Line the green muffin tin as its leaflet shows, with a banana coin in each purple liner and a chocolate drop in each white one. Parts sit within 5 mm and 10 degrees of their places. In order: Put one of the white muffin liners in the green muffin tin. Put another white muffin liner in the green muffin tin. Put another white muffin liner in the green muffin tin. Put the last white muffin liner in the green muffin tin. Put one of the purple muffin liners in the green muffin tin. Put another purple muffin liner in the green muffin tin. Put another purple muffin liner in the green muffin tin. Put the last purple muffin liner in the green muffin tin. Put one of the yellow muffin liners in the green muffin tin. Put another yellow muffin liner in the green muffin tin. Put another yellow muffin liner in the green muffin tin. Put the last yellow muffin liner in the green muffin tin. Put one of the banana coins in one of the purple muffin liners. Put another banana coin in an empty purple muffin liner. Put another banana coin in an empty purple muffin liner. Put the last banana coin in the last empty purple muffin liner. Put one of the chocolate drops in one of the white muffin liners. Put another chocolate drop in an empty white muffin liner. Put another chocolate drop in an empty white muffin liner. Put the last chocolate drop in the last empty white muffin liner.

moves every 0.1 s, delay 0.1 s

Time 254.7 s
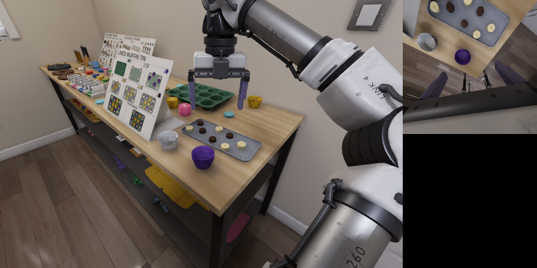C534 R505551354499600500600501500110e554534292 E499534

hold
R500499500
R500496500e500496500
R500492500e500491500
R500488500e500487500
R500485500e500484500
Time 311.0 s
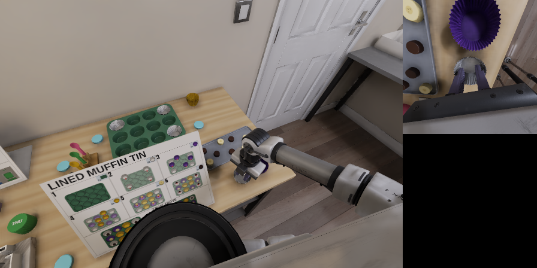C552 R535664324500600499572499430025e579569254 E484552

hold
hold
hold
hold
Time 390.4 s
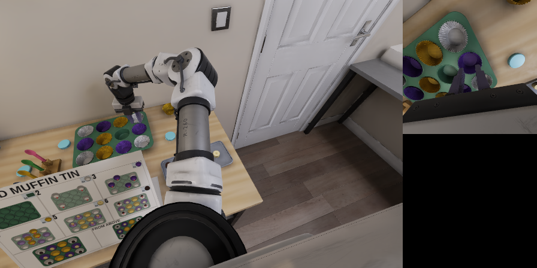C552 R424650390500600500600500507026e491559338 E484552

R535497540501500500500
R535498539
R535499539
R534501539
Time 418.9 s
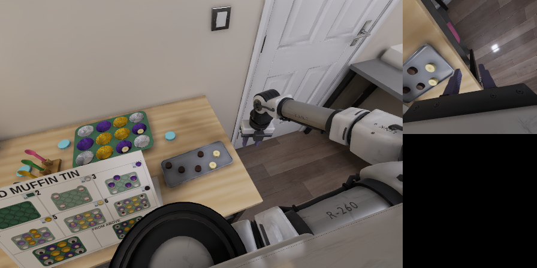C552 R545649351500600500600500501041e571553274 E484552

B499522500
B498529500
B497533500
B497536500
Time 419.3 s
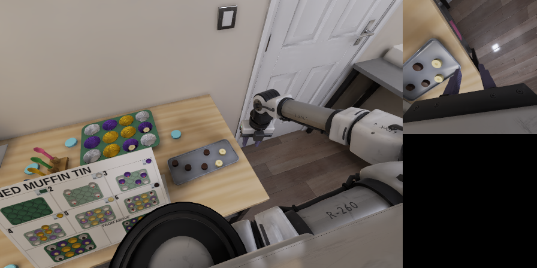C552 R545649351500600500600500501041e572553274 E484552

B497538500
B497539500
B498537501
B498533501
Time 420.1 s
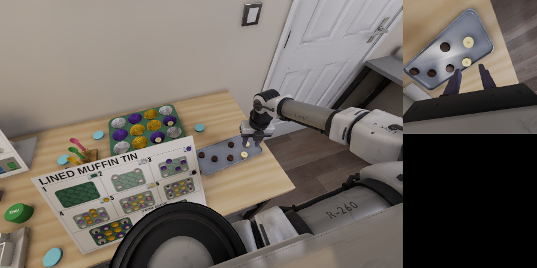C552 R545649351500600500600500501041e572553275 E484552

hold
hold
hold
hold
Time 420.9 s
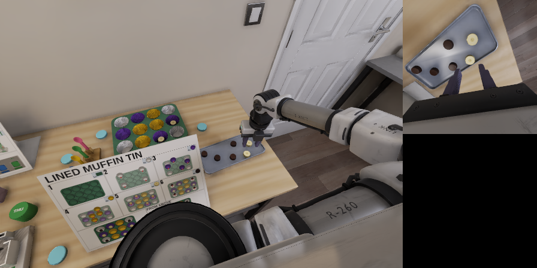C552 R545651351500600500600500501041e572554275 E484552

R501521499
R500519500
R500515499
R500509500
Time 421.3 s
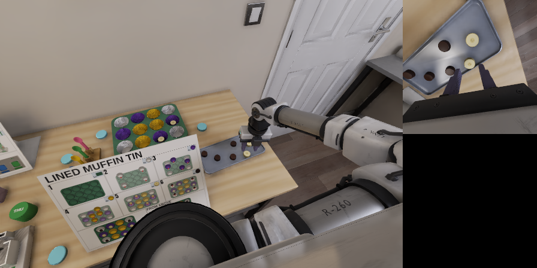C552 R545659351500600500600500501041e573558277 E484552

R500505500
hold
hold
hold
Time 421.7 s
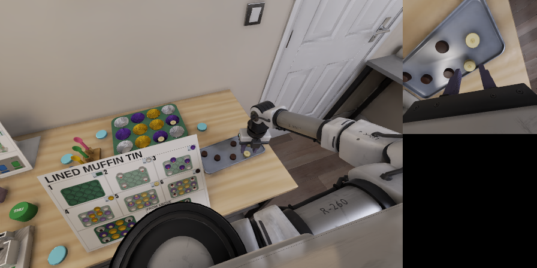C552 R545661351500600500600500501041e573559277 E484552

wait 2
R500506500
R500511501
R499511501
R500509500
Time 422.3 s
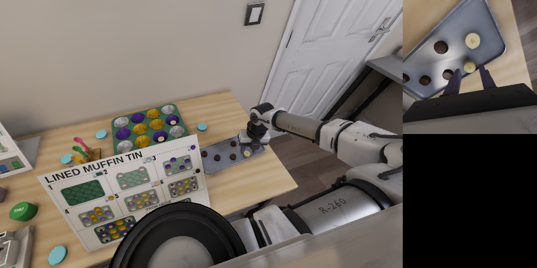C552 R545664351500600500600500501041e573561278 E484552

R500506500
R500503500
hold
R500501500
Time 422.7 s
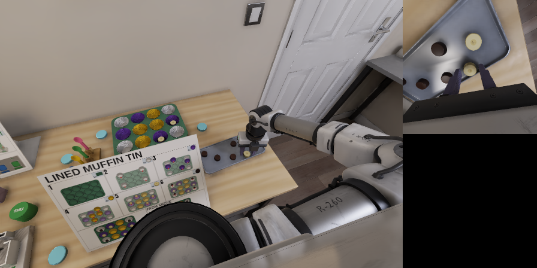C552 R545666351500600500600500501041e573562278 E484552

R500500500501500500486
hold
R500500500
hold
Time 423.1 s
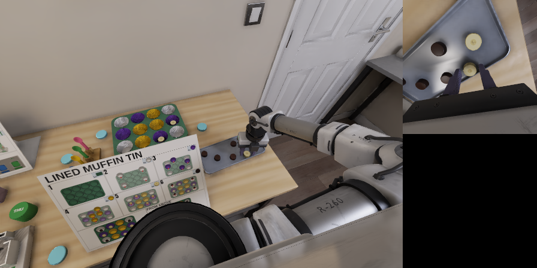C552 R545666351500600501600500501040e573562278 E484552

hold
hold
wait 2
R500493500
R499485501
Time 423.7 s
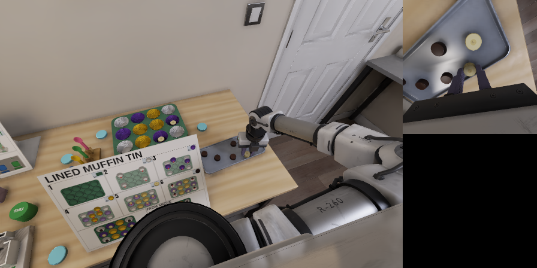C552 R545666351500600501600500501028e573562278 E484552

R497476502
R492469504
R483463507
R474463512e494490509
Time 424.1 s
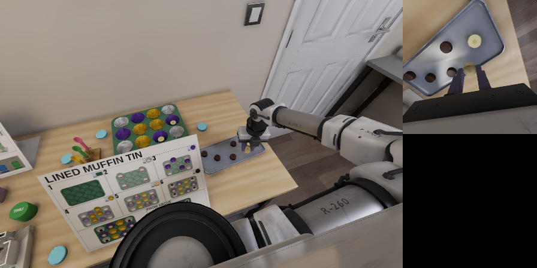C552 R543654353500600501600500500028e571554277 E484552

R464475517e494504519
R456490520
R452498521
R451500520
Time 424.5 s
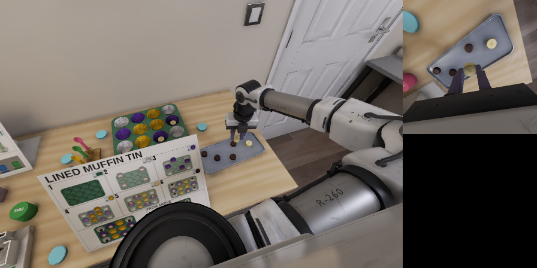C552 R526645360500600500600500501028e567555289 E484552

R451501518
R450501517
R450501516
R450501515
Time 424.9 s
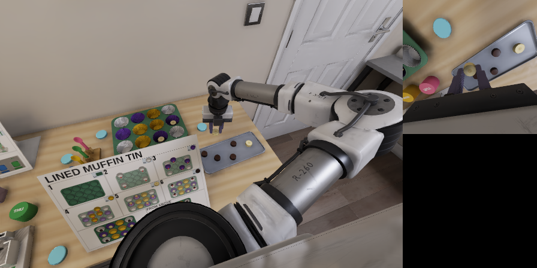C552 R504646368500600500600500500028e557557305 E484552

R449501513
R449501512
R449501511
R449501510
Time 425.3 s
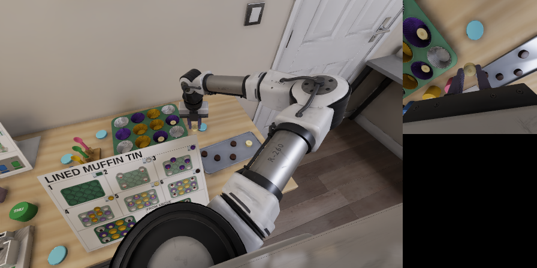C552 R485646373500600500600500500028e548559316 E484552

R448501508
R448501507
R448501506
R448501504
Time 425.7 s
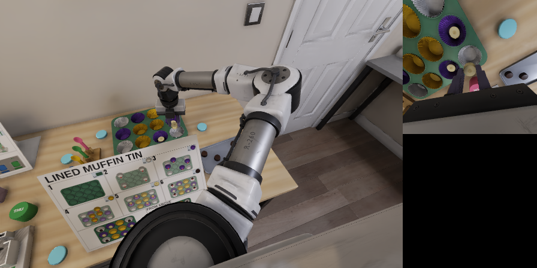C552 R462646378501600500600499500028e532561328 E484552

R447501503
R447500502
R448500500
R448501499
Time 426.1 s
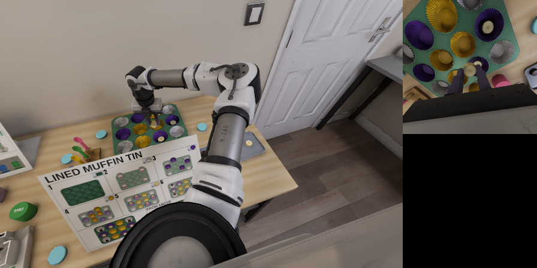C552 R439647379501600500600499500028e514564336 E484552

R448502498
R449503497
R454508496
R462513496
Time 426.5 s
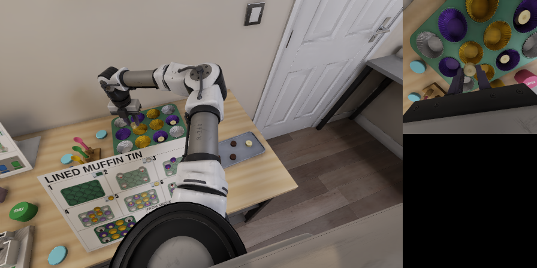C552 R417648379501600500600499500028e494568340 E484552

R473515497
R483515498
R491510499
R496506500500500501500
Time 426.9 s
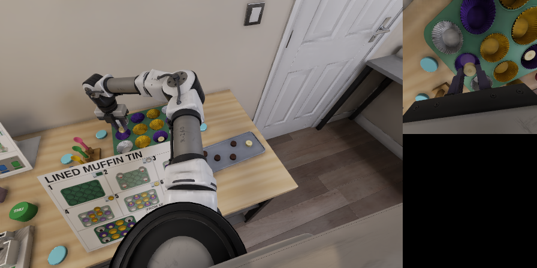C552 R404655377501600500600499500028e482573340 E484552

hold
hold
hold
hold
hold
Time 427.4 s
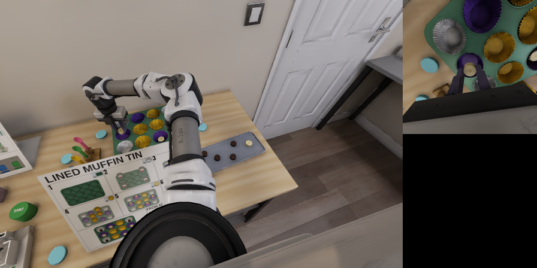C552 R403655377500600500600500500028e482574340 E484552

R500506499
R500513499
R500518499
R500519500
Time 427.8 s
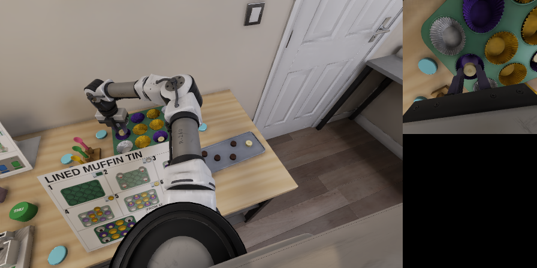C552 R403660377500600500600500500028e481576340 E484552

R500516500
R500510500501500500500
R500506500
R500503500500500500503
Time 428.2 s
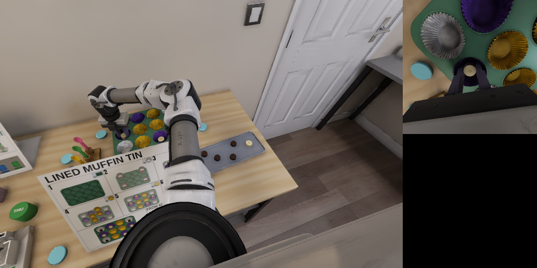C552 R403665377500600501600500501028e480579340 E484552

hold
hold
R500500500
hold
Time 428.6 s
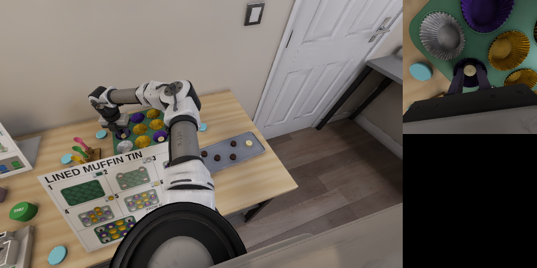C552 R403666377500600500600500500031e480579340 E484552

R500501500500500500497
hold
hold
hold
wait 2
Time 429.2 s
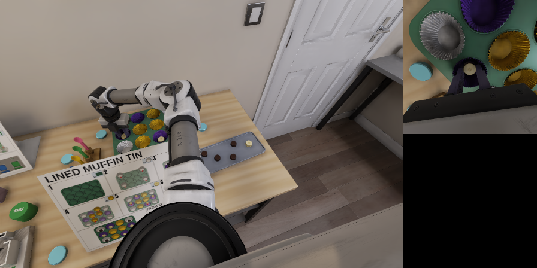C552 R403666377500600500600500500028e480579340 E484552

hold
R500492500
R501484500
R503476500
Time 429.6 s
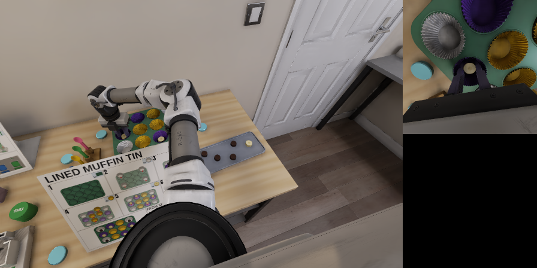C552 R403662377500600500600500500028e481577340 E484552

R506472499
R516471498
R529473498500500500512
R541480498
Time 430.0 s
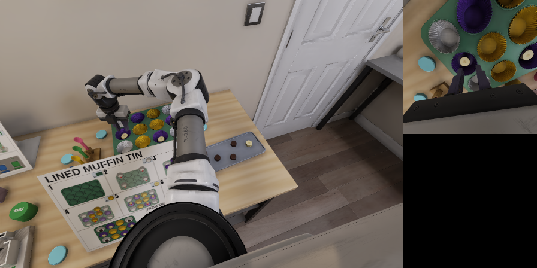C552 R410650376500600501600500501028e490569340 E484552

R550489497499501499500e544484495
R554496497e547487492
R554499496500501500500e548489489
R554500496500502500500
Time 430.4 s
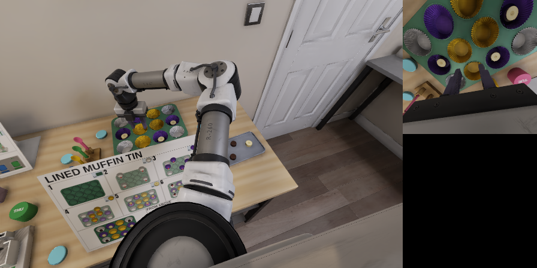C552 R433647375500600501600500499040e510563336 E484552

R555501496
R554501497499502500500
R554501497
R554501497500502499500
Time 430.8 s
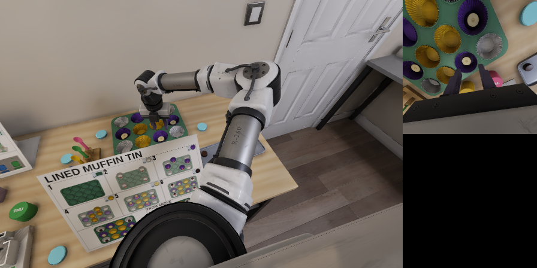C552 R453647373500600500600501497040e525561331 E484552

R554500496500502499500
R554500496500502500500
R554501496499502500500
R554501497499503500500
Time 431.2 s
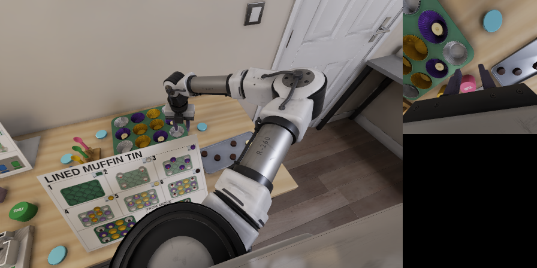C552 R477647371500600501600500494040e542559320 E484552

R554500497
R554500496500502500500
R554500496500502499500
R554501497500502499500
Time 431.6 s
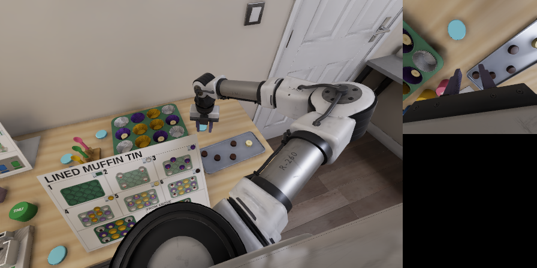C552 R504647369500600500600500490040e558558304 E484552

R554501497500502500500
R554500497
R554500497500501500500
R554502497
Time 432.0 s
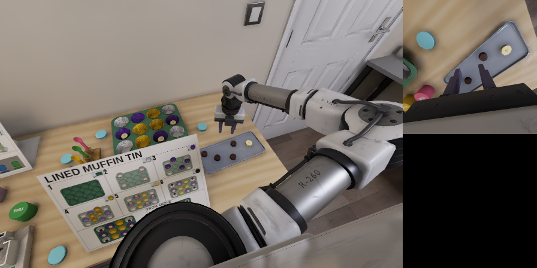C552 R528648368500600500599501488040e566558292 E484552

R552506497500501499500
R543515497
R533523498500501500500
R521523499
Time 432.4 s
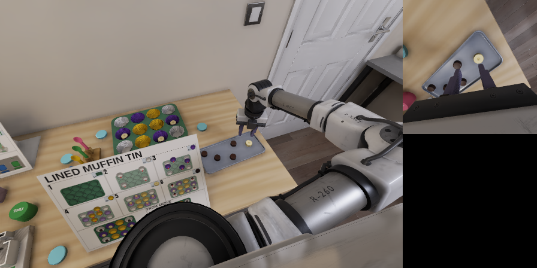C552 R547654366500600500599500487040e571563285 E484552

R511520499
R505513500
R502507500
R501503500
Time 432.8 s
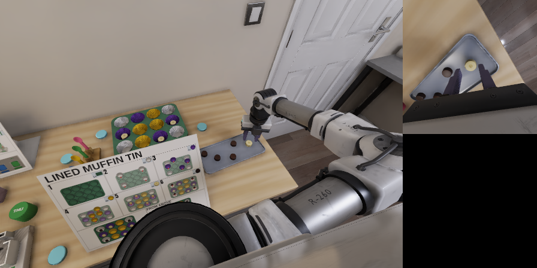C552 R550660366500600500599500487040e571567285 E484552

hold
hold
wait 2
R500506499
R500513499499500500500
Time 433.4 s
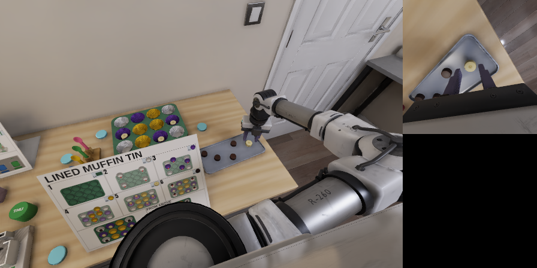C552 R550660366500600500599500487040e571567285 E484552

R500514499
R500511500
R501507500
R500504500
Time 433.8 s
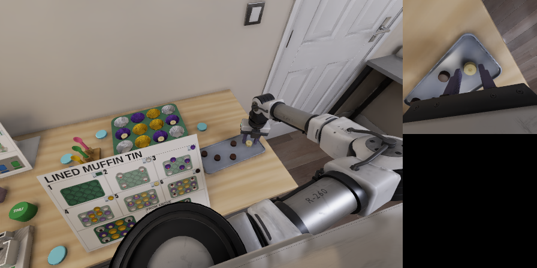C552 R550666365500600499599500486040e571570286 E484552

hold
hold
R500500500500500500487
hold
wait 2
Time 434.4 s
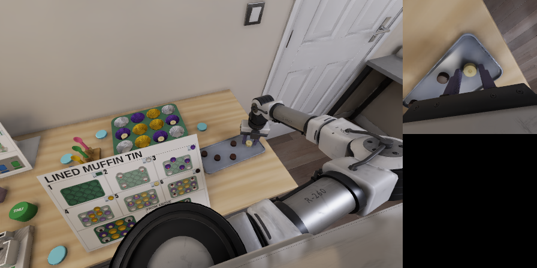C552 R550666365500600500599500486040e571570287 E484552

hold
hold
hold
hold
R500493500
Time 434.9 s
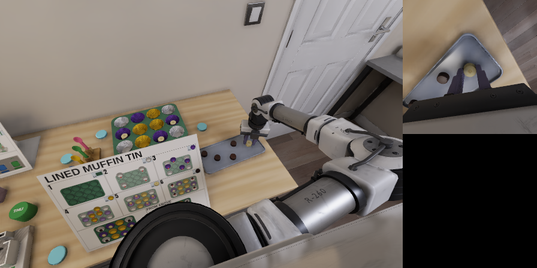C552 R550666365500600500599500486028e571570287 E484552

R499484500
R496474501
R492467502
R481462505
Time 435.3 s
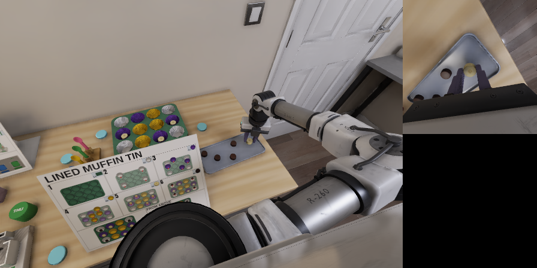C552 R549658366500600500599500486028e571564285 E484552

R470463507
R459475511500499500500
R451489513e484490526
R448498514500499500500
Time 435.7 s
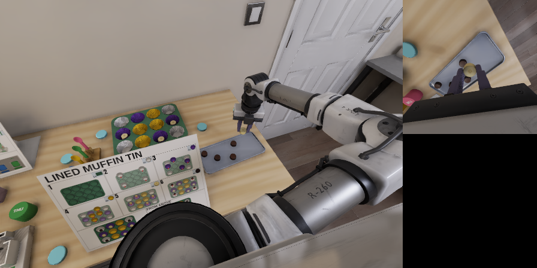C552 R534645370500600500599500487028e566557293 E484552

R447500514500498500500
R446500514500498500500
R447500514500498500500
R447500514
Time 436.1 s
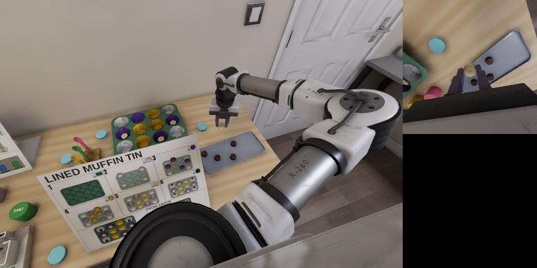C552 R514645375500600500599500489028e559557303 E484552

R447500514500498500500
R447500514500498500500
R447500514501498501500
R447500514501497501500
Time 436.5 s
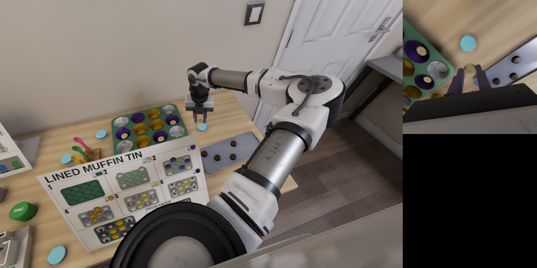C552 R488645382501600499600499492028e543560320 E484552

R447500514500497500500
R447500514500498500500
R447500514500498500500
R447499514501498500500
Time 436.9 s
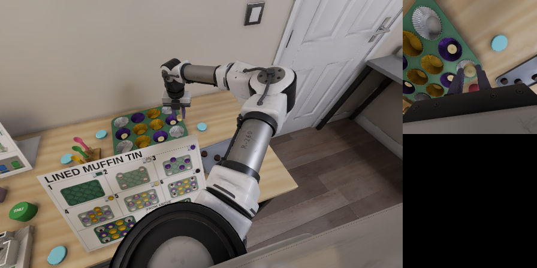C552 R468645388500600499600500496028e530562329 E484552

R447499514501498500500
R447500514500498500500
R447501514500498501500
R447502514
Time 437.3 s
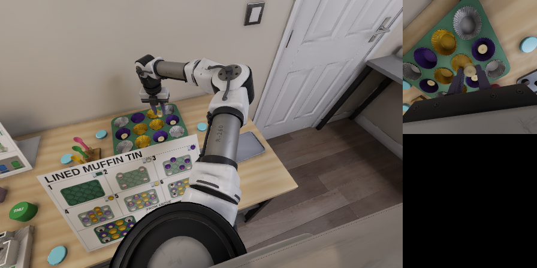C552 R444645394501600499600499499028e510566337 E484552

R449505513501499500500
R455513512
R465520510
R476521507
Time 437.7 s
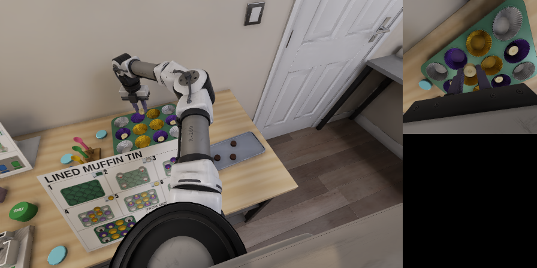C552 R421649401500600499600500500028e483575340 E484552

R485517505
R492511503
R496506502
R498503501
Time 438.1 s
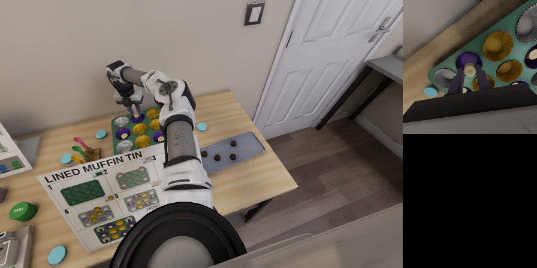C552 R415656402501600499600499500028e476579339 E484552

hold
hold
hold
hold
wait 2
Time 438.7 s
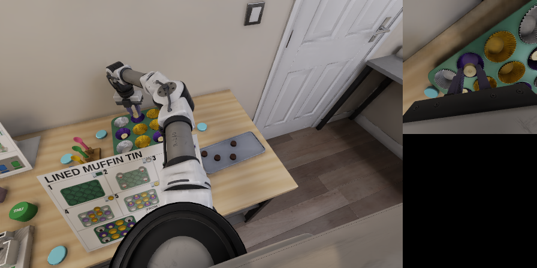C552 R414656403500600500600500500028e476579339 E484552

Re499491499
Re496485498
Re492480498
R501499500e493482498
R501500500e493486498
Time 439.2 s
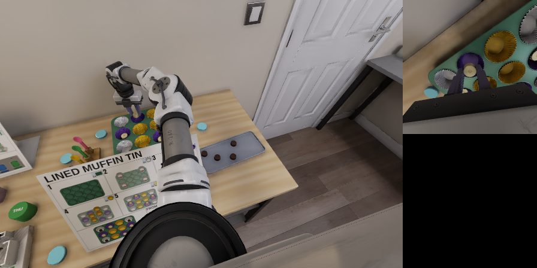C552 R414656403500600500600500500028e473573339 E484552

Re496492498
hold
hold
R501505500
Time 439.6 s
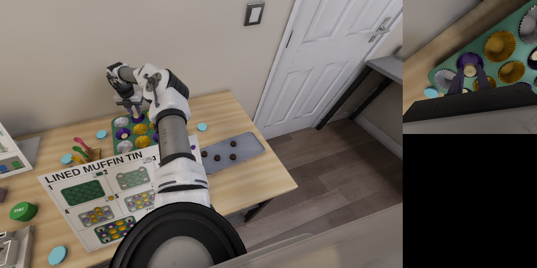C552 R414656402500600500600500500028e472571339 E484552

R501512500
R501517500
R500518500
R500514500
